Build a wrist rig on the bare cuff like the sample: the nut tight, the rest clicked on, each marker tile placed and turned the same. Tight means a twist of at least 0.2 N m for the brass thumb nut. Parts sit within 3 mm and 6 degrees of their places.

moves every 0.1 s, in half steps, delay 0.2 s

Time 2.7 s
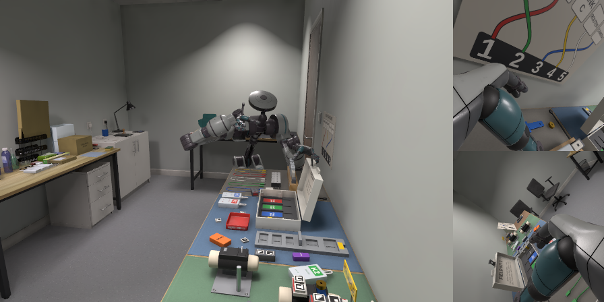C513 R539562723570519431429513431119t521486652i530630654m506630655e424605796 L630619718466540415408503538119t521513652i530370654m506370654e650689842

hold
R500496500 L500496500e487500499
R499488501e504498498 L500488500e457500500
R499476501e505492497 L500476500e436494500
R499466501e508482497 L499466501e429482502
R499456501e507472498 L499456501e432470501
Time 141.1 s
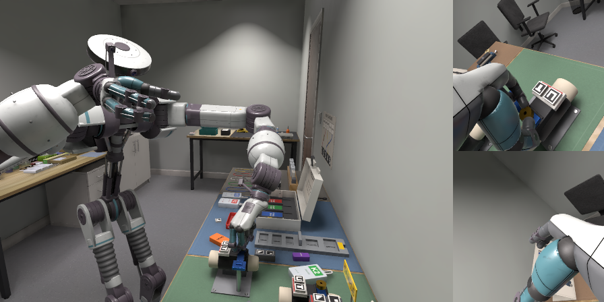C513 R466507401597518486483513402119t521486652i530630654m506630655e330556398 L514630461501600500565499576009t525464633i526423636m509444579e535540584

L497500497503604503500
L497500497503608500500e470512386
L496500499503610500500
L496500499503610500500e461492388
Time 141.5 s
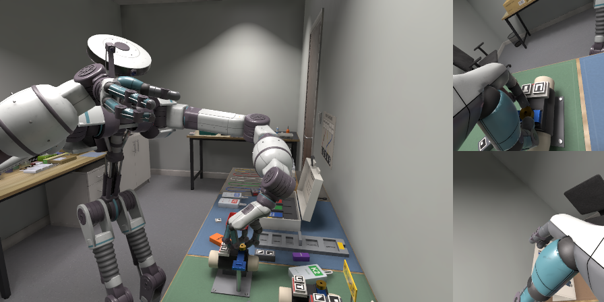C513 R466507401597519486483513402119t521486652i530630654m506630655e330556398 L513630461501600499598499517009t525463632i526423636m509444579e531547565

L496500502504610498500
L496500502504610498500e460480409
L496500502504608498500
L496498502504598498500e472474441
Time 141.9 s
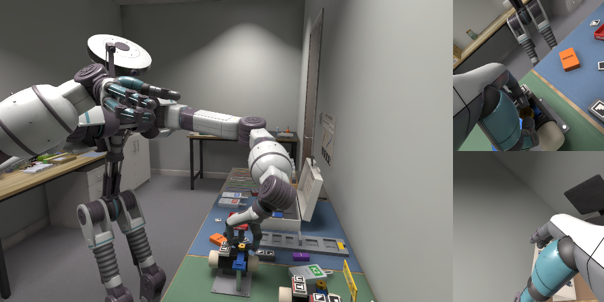C513 R466507401597518486483513402119t521486652i530630654m506630655e330556398 L513629461500600499582499443009t524463632i526424636m509444579e524545546

L497498500504562498500
hold
L499500499501504499500
hold
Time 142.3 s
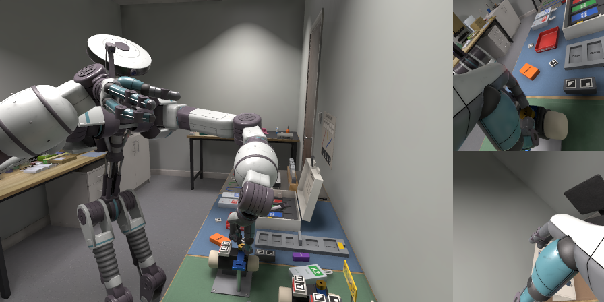C513 R466507401597518486483513402119t521486652i530630654m506630655e330556398 L512629462500600500539500408009t525463632i526423636m509444579e520542539

Lt499496499i501507497
Lt500499499i500502499
Lt500501500i500499500
hold
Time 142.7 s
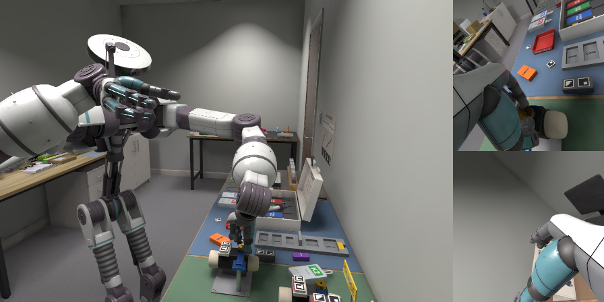C513 R466507401597518486483513402119t521486652i530630654m506630655e330556398 L512629462500600500539500408010t525464633i526423636m509444579e520541539

Lt500501500
L499500501t500501500i500499500
Lt500504500i500497499
Lt500508500i499491499m500501505
Lt499507500i499493499m500502509
Lt499502501i499497500m500502509
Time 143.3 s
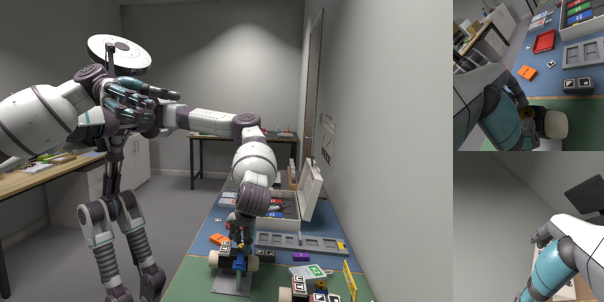C513 R466507401597518486483513402119t521486652i530630654m506630655e330556398 L512629462500600500539500408018t525469633i526418635m509445580e520542539

Lt500498501m500500507
Lt500497500m500499505
L500500500500494500500t500498500
L500500497500466500500
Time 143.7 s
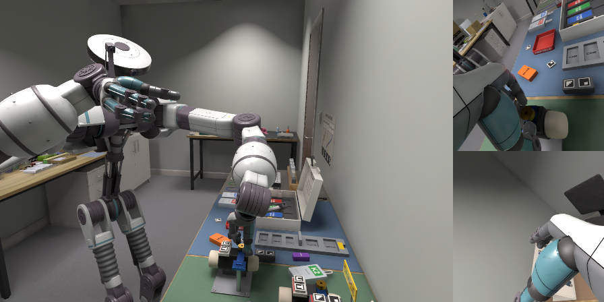C513 R466507401597518486483513402119t521486652i530630654m506630655e330556398 L512629462500600500539500408020t524471633i525414635m509446590e520542539

L500500497500436500500e513516525
L503500497500420500500
L504500498500418500500e523514550
L504500498499418501500m500500501
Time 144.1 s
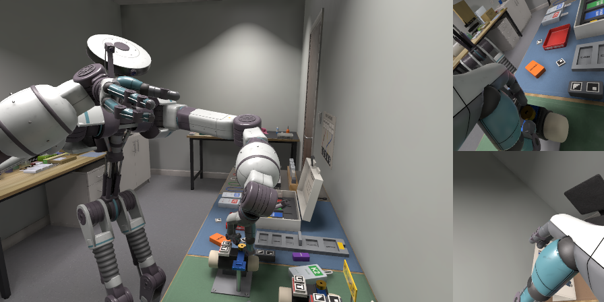C513 R466507401597518486483513402119t521486652i530630654m506630655e330556398 L512629461501600501564500423019t524470633i525414635m509445592e522544543

L501498499499418501500e528510568
L501500499499418501500
L501498499496418502500e529502582
L503500500496418502500
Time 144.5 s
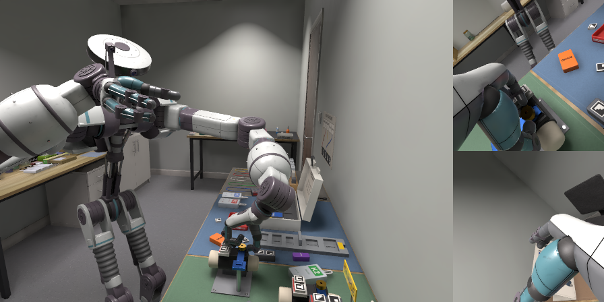C513 R466507401597518486483513402119t521486652i530630654m506630655e330556398 L512629461502600502596499472019t524469633i525415635m509445593e527546555

L506498500496418502500i500499500e528494589
L504502501497418500500
L504500501497418500500e521482585
L503498500496418502500
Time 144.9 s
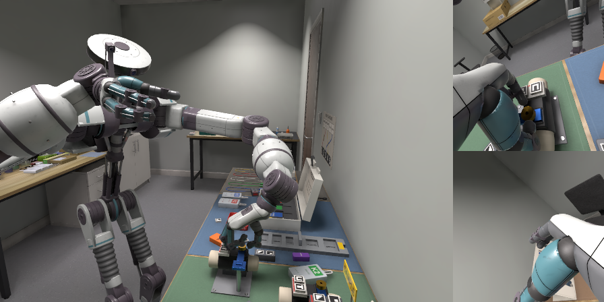C513 R466507401597519486483513402119t521486652i530630654m506630655e330556398 L513630461501600502596498529019t524469633i525414635m509445593e533545572

L501498501496420502500e513462570
L500500503496426502500
L501496501496432499500
L501498501497440500500e503430518
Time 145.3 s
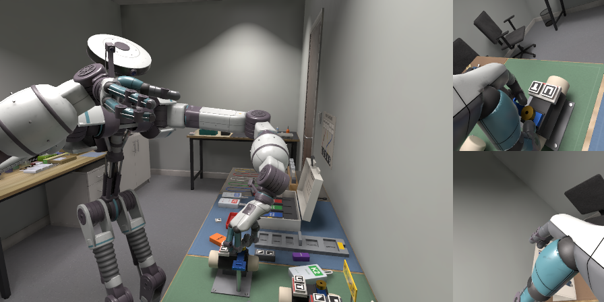C513 R466507401597518486483513402119t521486652i530630654m506630655e330556398 L514630461501600502564498577019t524469633i525414635m509445593e535538585

L499498501497450500500
L499500501499456499500
L499500501499458499500e499462501
L500498503499456499500e503502518
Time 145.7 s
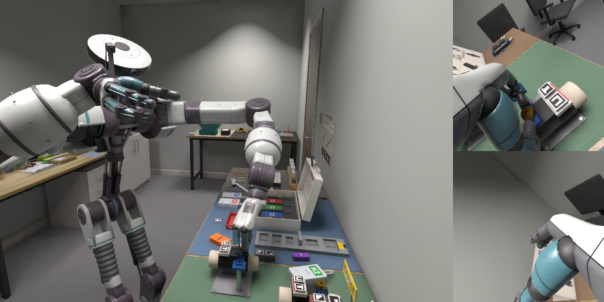C513 R466507401597518486483513402119t521486652i530630654m506630655e330556398 L514630461500600501528499596019t524469633i525414635m509445593e535523585

L502502504500454500500
L503496503499452499500
L501498501499446499500
L500502503500436500500
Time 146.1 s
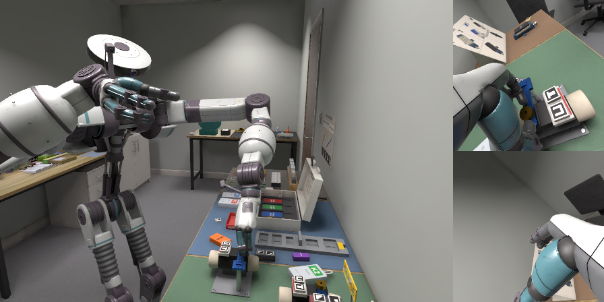C513 R466507401597518486483513402119t521486652i530630654m506630655e330556398 L515629461500600501497499600019t524469633i525414635m509445593e536526589

L500500503500426500500e500550494
L500500503500420497500
L497500503500418497500e494534455
L496502504501418499500
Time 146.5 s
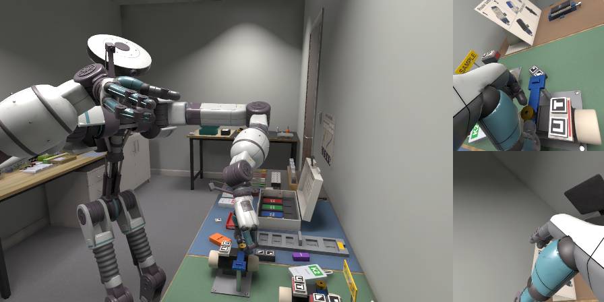C513 R466507401597518486483513402119t521486652i530630654m506630655e330556398 L515629462499600500451499587019t524469633i525414635m509445593e536536588

L497500503503418497500e489526431
L496502502504418498500
L494502500504418498500e482526417
L495504503504418498500
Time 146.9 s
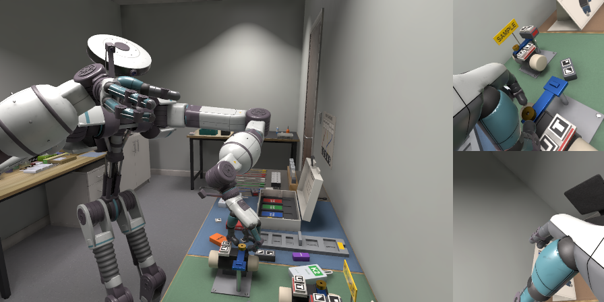C513 R466507401597518486483513402119t521486652i530630654m506630655e330556398 L515629463500600499411500546019t524469633i525414635m509445593e534542577

L495502503504420498500t500497500i500503500e475532422
L493502502504420498500t500495500i500505500e473526422
L494500500504430498500e477498426
L494502500506460500500t500502500i501505500
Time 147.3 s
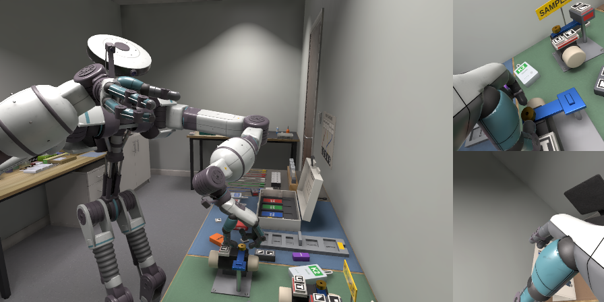C513 R466507401597518486483513402119t521486652i530630654m506630655e330556398 L514629463500600499401500490017t524468633i525416635m509445593e530548562

Lt500503500i501505500
Li500505500
Li499500500
Lt500497499i500502499m500500499
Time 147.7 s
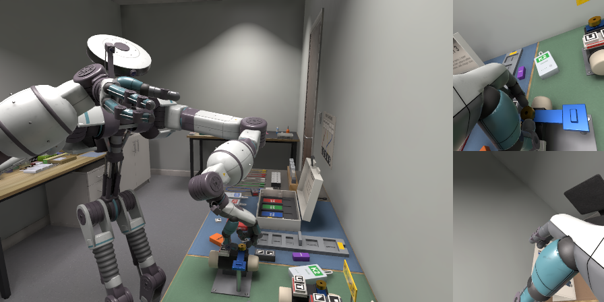C513 R466507401597518486483513402119t521486652i530630654m506630655e330556398 L513629463501600500406501466014t524468634i526422635m509445593e528547556

Lt501491497i501507496m500500496
Lt501486495i502513494
L500500500500512500500t502486495i503514493m500500496
L501498499500542500500t502485495i503515493m500500496e512474529
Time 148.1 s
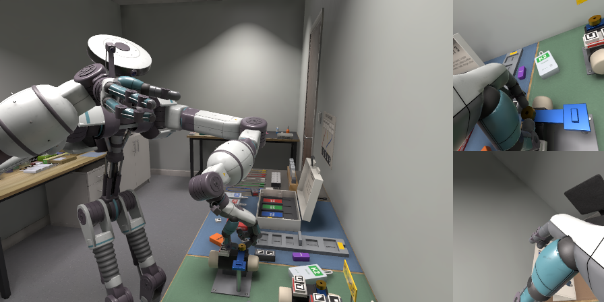C513 R466507401597518486483513402119t521486652i530630654m506630655e330556398 L513629463501600501406501466010t524465632i526424634m509445590e528547556

L503500500500568500500i503516493m500500496
L504500498499580501500m500500496
L504500498499582501500m500500496
L503500497499582501500
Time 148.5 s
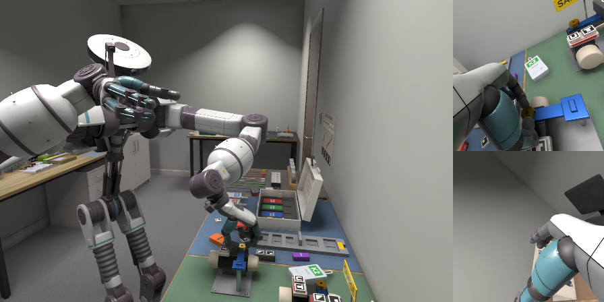C513 R466507401597518486483513402119t521486652i530630654m506630655e330556398 L514629463501600501400501498008t525463633i527424635m509445585e531542565

L503500497499580501500i503516491m500500496e517478577
L503502497499580501500
L503502497499582501500e511474569
L501500496499582501500m500499498
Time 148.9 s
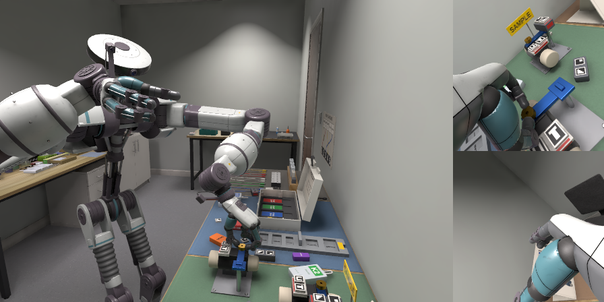C513 R466507401597518486483513402119t521486652i530630654m506630655e330556398 L515629463501600501416500554008t525463633i526424636m509445581e535538580

L501500496499580501500e506466545
L500502497499578504500
L500502497500574503500
L500502497500560503500e498448493
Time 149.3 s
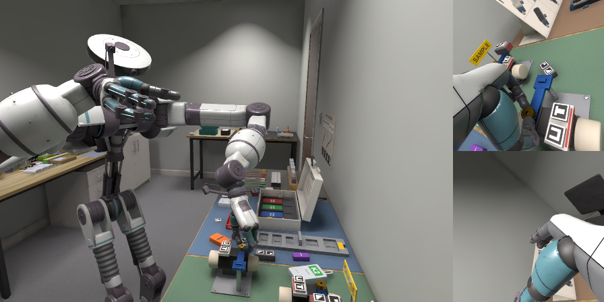C513 R466507401597518486483513402119t521486652i530630654m506630655e330556398 L515629462502600501466499594009t525463633i526424635m509444578e536530589

L499500499499548501500
L499500499500542503500
L499500499500542503500
L499500499500540500500
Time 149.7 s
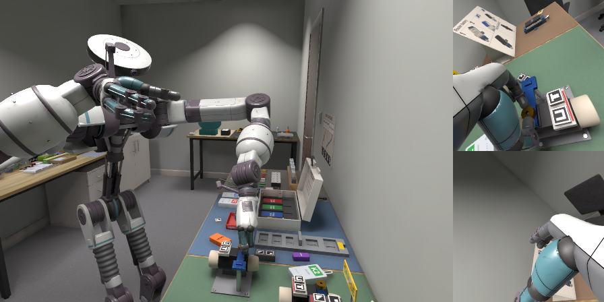C513 R466507401597518486483513402119t521486652i530630654m506630655e330556398 L515629461501600500500500600009t525463633i526424635m509444578e535521586

L499500499500540500500e505560515
L499500499500540500500e507594528
L500500500500546500500e503606521
L500500500500556500500
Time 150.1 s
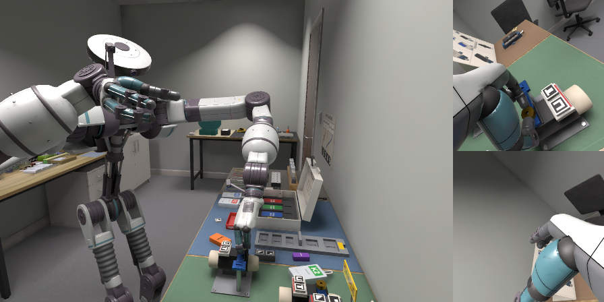C513 R466507401597518486483513402119t521486652i530630654m506630655e330556398 L515629461501600501529499596009t525463633i526424636m509444578e536530588

L499500499500564500500
L499502499500572500500
L499502499500578500500e488542438
L499502499501582501500
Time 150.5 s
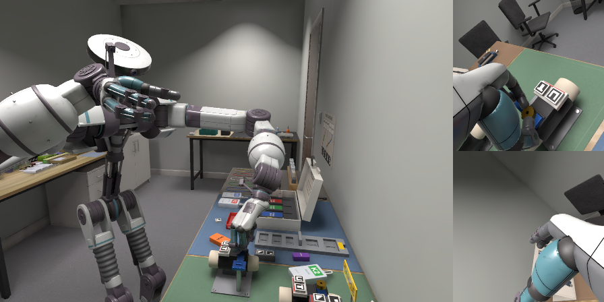C513 R466507401597518486483513402119t521486652i530630654m506630655e330556398 L514629461501600500565499576009t525463633i526424636m509444578e535545585

L497502500503582500500e482516415
L497502500501582499500
L497502500501582499500e478500411
L497502500501580499500
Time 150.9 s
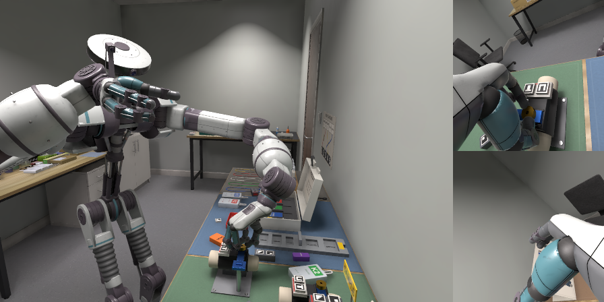C513 R466507401597519486483513402119t521486652i530630654m506630655e330556398 L513629460500600500596500528009t525463633i526424636m509444578e531550569

L497502500503580497500e472490414
L497502500503582497500e471476415
L499502501503582497500
L497502503503582497500t499486494e472478432
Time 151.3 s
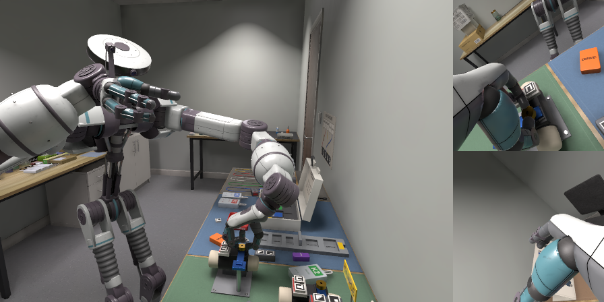C513 R466507401597518486483513402119t521486652i530630654m506630655e330556398 L512629460499600499596500471009t526463633i526424636m509444578e526548553

L497502503503582497500
L499500504503582497500e477476450
L500500503503576497500
L500500503501550496500
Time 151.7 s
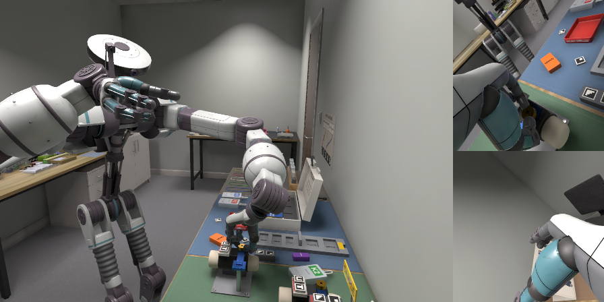C513 R466507401597518486483513402119t521486652i530630654m506630655e330556398 L512629461499600499564500423009t526463633i526424635m509444578e521545542

L500500500501522496500
hold
hold
Lt498489495i503513493
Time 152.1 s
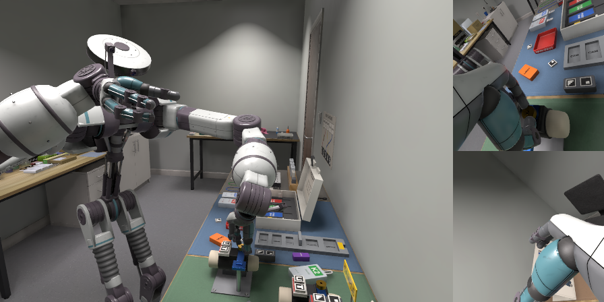C513 R466507401597518486483513402119t521486652i530630654m506630655e330556398 L511629461500600500539500408009t527463633i526424635m509444578e520543539

Lt499496499i501505498
Lt500501500i500499500
hold
Lt500501500
Lt500501500i500500499
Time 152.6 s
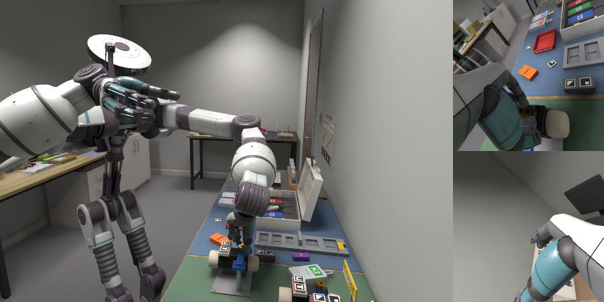C513 R466507401597518486483513402119t521486652i530630654m506630655e330556398 L512629461501600500539500408011t528465633i526422636m509444578e520543539

Lt500504500i500498499
Lt498508500i499492499m500501504
Lt498506500i499491499m500502508
Lt497501500i499495500m500502509
Lt498498500m500500508
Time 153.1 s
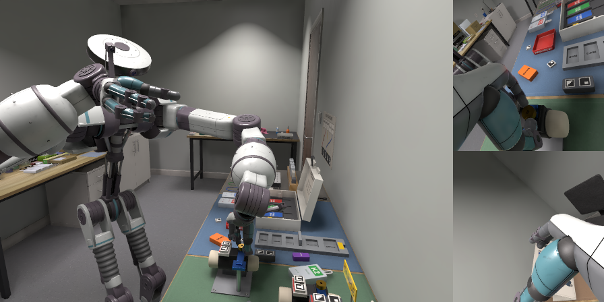C513 R466507401597518486483513402119t521486652i530630654m506630655e330556398 L512629461501600500538500408020t527471633i526417635m509445581e520543539

Lm500499506
L500500500500494500500i500501500m500499504
L503500500500464500500e507506514
L503502500500432500500m499500501
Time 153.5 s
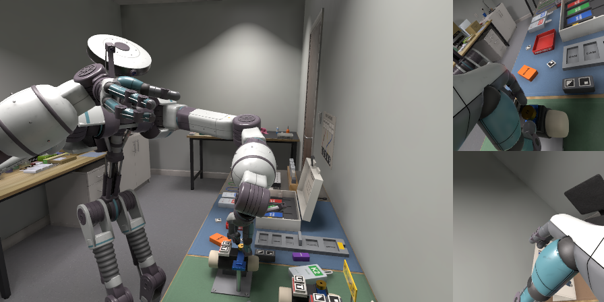C513 R466507401597518486483513402119t521486652i530630654m506630655e330556398 L512629461501600501540500408020t525470633i525414635m509446591e520543539

L504500498500414500500t500499500e521518543
L504500498499410501500i500501500m500500501
L504498498499410501500t500496500i501505500e530514566
L501500499499416501500t500495500
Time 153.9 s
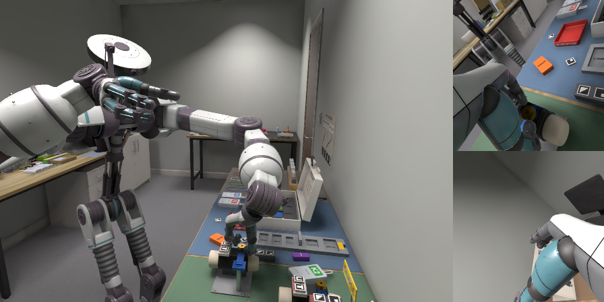C513 R466507401597518486483513402119t521486652i530630654m506630655e330556398 L512629461502600501577499436019t525469633i525414635m508446592e524546546

L501498499499446501500i501505500
L501500499497478503500i500505500
L499500499t499503500i500505500
Li500505500
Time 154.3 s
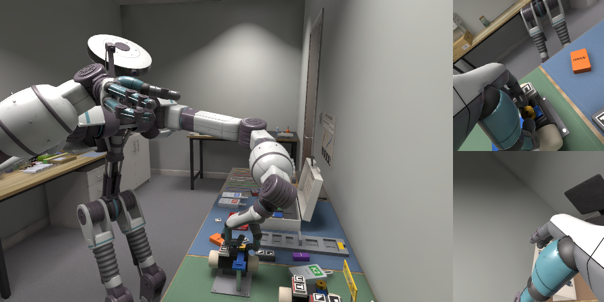C513 R466507401597518486483513402119t521486652i530630654m506630655e330556398 L513629461501600501598499478012t525465633i526420635m509446593e527548556

Lt500498499i500502499
Lt501490497i501507496m500500497
Lt502485494i503512493m500501496
L500500500500504500500t502485494i503513493m500501496
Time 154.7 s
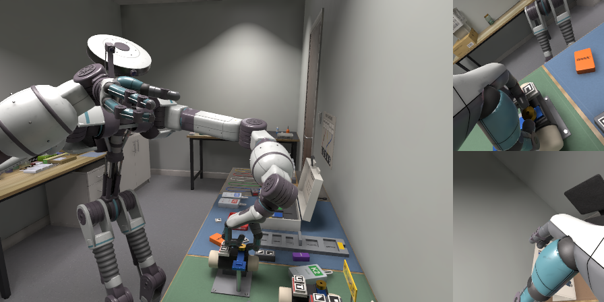C513 R466507401597518486483513402119t521486652i530630654m506630655e330556398 L512629460501600500598500478011t524466633i526424635m509446593e528549556

L499500501500526500500t502484494i503515493m500500496e490490475
L497500503500550500500m500500496
L497502503501566499500m500500496
L497504503501568499500i502516492m500500496e478490446
